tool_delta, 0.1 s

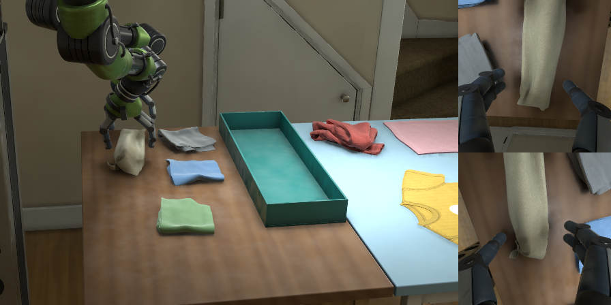R -235 724 1737, 8 97 25, 99 -10 8, 94, tips 0 -56 146, 12 55 147, -12 55 146. L -247 724 1878, 12 96 -23, -99 10 -9, 94, tips 0 56 146, 12 -55 147, -12 -55 146. Base. Camera 788, 1 39 92, 100 -4 0

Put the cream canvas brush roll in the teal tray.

R499500502500500500501t500500500i500500500m500500500 L500500501500500500501t500500500i500500500m500500500 B500500500
